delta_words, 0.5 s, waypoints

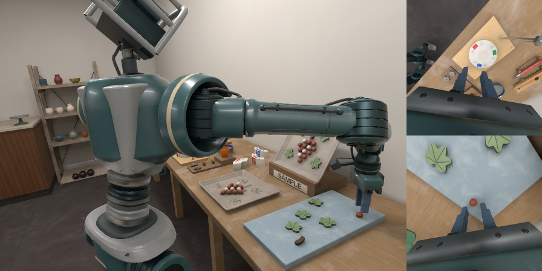R 473 466 679, 0 100 1, 20 -1 98, 29. L -160 306 1369, 1 100 0, 53 -1 85, 30. Base. Camera 528, -2 27 96, 100 8 0

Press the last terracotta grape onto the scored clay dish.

R left 1 down 14 near 1 tipaway 0 L right 0 B500500500
